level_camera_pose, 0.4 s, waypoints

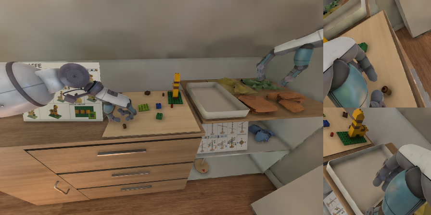R 443 163 417, 0 100 0, -54 0 84, 45, tips 21 25 153, 30 90 154, 6 90 154. L -182 355 378, 0 100 0, -97 0 -24, 10, tips 25 -36 133, 26 -78 135, 9 -54 93. Base. Camera 1254, 0 59 80, 100 0 0
R611541354500600500446500584045t500500500i500500500m500500500 L454589344500600500403500476010t500500500i500500500m500500500 B500500500

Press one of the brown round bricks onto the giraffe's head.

Ri500501500 L455594343500600500403500476009t500498500
